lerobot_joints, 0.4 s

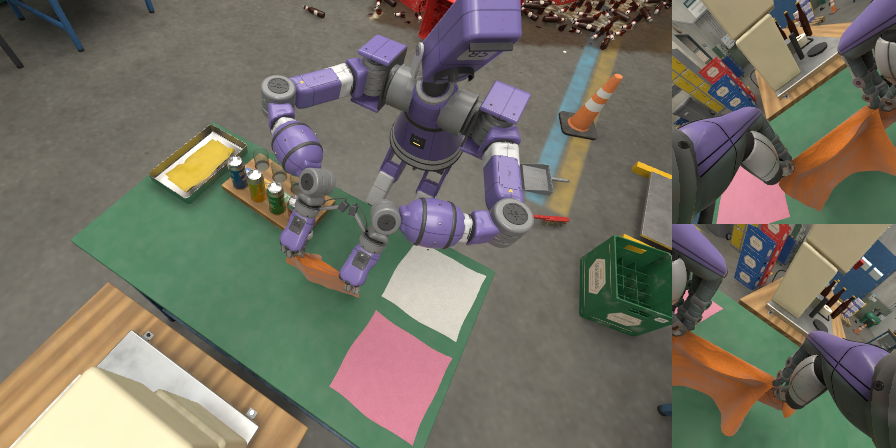R joints 119 35 -98 96 -122 68 -111, 603 -99 155, 1 0 -100, 100 0 1, 0, tips 16 34 123, 23 44 124, 4 44 124, -13 47 122. L joints 111 30 -87 95 53 -76 68, 601 58 156, 1 0 -100, -100 1 -1, 0, tips 16 -36 123, 17 -49 125, 5 -44 125, -13 -47 122. Torso joints 444. Base. Camera 962 172 1035, -48 -23 -85, -52 85 6
{"right_j1.pos": 118.9, "right_j2.pos": 35.3, "right_j3.pos": -97.8, "right_j4.pos": 96.4, "right_j5.pos": -121.8, "right_j6.pos": 68.2, "right_j7.pos": -110.6, "right_grip.pos": 0, "right_thumb_x.pos": 15.6, "right_thumb_y.pos": 34.4, "right_thumb_z.pos": 123.3, "right_index_x.pos": 22.5, "right_index_y.pos": 44.2, "right_index_z.pos": 123.6, "right_middle_x.pos": 4.0, "right_middle_y.pos": 43.8, "right_middle_z.pos": 123.7, "right_ring_x.pos": -12.6, "right_ring_y.pos": 46.6, "right_ring_z.pos": 122.0, "left_j1.pos": 111.4, "left_j2.pos": 29.5, "left_j3.pos": -87.3, "left_j4.pos": 94.5, "left_j5.pos": 53.0, "left_j6.pos": -76.2, "left_j7.pos": 68.4, "left_grip.pos": 0, "left_thumb_x.pos": 16.0, "left_thumb_y.pos": -35.6, "left_thumb_z.pos": 123.0, "left_index_x.pos": 17.2, "left_index_y.pos": -48.6, "left_index_z.pos": 124.8, "left_middle_x.pos": 4.7, "left_middle_y.pos": -44.4, "left_middle_z.pos": 124.6, "left_ring_x.pos": -12.8, "left_ring_y.pos": -47.4, "left_ring_z.pos": 121.9, "t1.pos": 444.1, "forward.pos": 0.0, "left.pos": 0.0, "turn_left.pos": 0.0}

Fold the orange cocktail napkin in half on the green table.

{"right_j1.pos": 123.4, "right_j2.pos": 37.4, "right_j3.pos": -95.3, "right_j4.pos": 97.8, "right_j5.pos": -116.2, "right_j6.pos": 70.8, "right_j7.pos": -116.4, "right_grip.pos": 0, "right_thumb_x.pos": 17.5, "right_thumb_y.pos": 53.1, "right_thumb_z.pos": 116.4, "right_index_x.pos": 19.1, "right_index_y.pos": 34.4, "right_index_z.pos": 118.9, "right_middle_x.pos": 5.1, "right_middle_y.pos": 40.8, "right_middle_z.pos": 121.5, "right_ring_x.pos": -12.6, "right_ring_y.pos": 46.6, "right_ring_z.pos": 122.0, "left_j1.pos": 116.1, "left_j2.pos": 28.7, "left_j3.pos": -85.2, "left_j4.pos": 97.0, "left_j5.pos": 56.5, "left_j6.pos": -82.6, "left_j7.pos": 71.2, "left_grip.pos": 0, "left_thumb_x.pos": 17.1, "left_thumb_y.pos": -52.4, "left_thumb_z.pos": 116.9, "left_index_x.pos": 19.1, "left_index_y.pos": -34.8, "left_index_z.pos": 118.5, "left_middle_x.pos": 4.9, "left_middle_y.pos": -40.2, "left_middle_z.pos": 122.2, "left_ring_x.pos": -12.8, "left_ring_y.pos": -47.3, "left_ring_z.pos": 122.0, "t1.pos": 443.9, "forward.pos": 0.1, "left.pos": 0.0, "turn_left.pos": 0.0}
